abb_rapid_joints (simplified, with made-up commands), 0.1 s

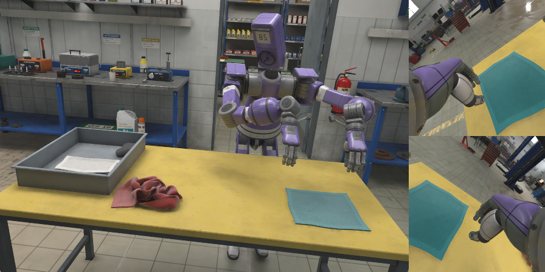R joints 98 8 -59 80 29 -94 58, 635 17 965, 2 0 -100, 100 -9 2, 30, tips 15 24 124, 21 69 125, 4 70 125, -13 70 121. L joints 107 48 -72 85 61 -66 34, 654 238 963, 2 -1 -100, -100 8 -2, 30, tips 15 -24 124, 21 -70 125, 4 -69 125, -12 -69 122. Torso joints 396. Base. Camera 1787 -308 1453, -94 -1 -33, -3 100 5
T_ROB_R: MoveAbsJ [98.4,8.2,-58.8,79.7,28.9,-93.5,57.9], v10, fine, tool0;
T_ROB_R: g_MoveTo 30.2;
T_ROB_R: Set_thumb [15.0,24.1,124.4];
T_ROB_R: Set_index [21.1,69.1,125.1];
T_ROB_R: Set_middle [3.7,69.5,125.1];
T_ROB_R: Set_ring [-12.7,70.0,121.4];
T_ROB_L: MoveAbsJ [107.1,47.9,-72.2,85.4,61.3,-65.5,34.1], v10, fine, tool0;
T_ROB_L: g_MoveTo 30.3;
T_ROB_L: Set_thumb [15.1,-24.2,124.2];
T_ROB_L: Set_index [21.2,-69.7,125.2];
T_ROB_L: Set_middle [4.0,-69.4,124.8];
T_ROB_L: Set_ring [-12.1,-69.3,121.8];
Set_torso [396.2];
Set_base [0.0,0.0,0.0];

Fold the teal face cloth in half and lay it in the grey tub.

T_ROB_R: MoveAbsJ [98.3,8.3,-58.8,80.0,28.9,-93.6,58.0], v150, fine, tool0;
T_ROB_R: g_MoveTo 30.3;
T_ROB_R: Set_thumb [14.9,24.2,124.3];
T_ROB_R: Set_index [21.1,69.9,125.0];
T_ROB_R: Set_middle [3.8,70.1,125.8];
T_ROB_R: Set_ring [-12.7,70.3,121.4];
T_ROB_L: MoveAbsJ [107.2,48.0,-72.3,85.6,61.2,-65.7,34.2], v150, fine, tool0;
T_ROB_L: g_MoveTo 30.2;
T_ROB_L: Set_thumb [15.1,-24.3,124.2];
T_ROB_L: Set_index [21.2,-69.6,125.1];
T_ROB_L: Set_middle [3.9,-70.1,124.7];
T_ROB_L: Set_ring [-12.1,-69.4,121.8];
Set_base [0.9,12.2,0.6];
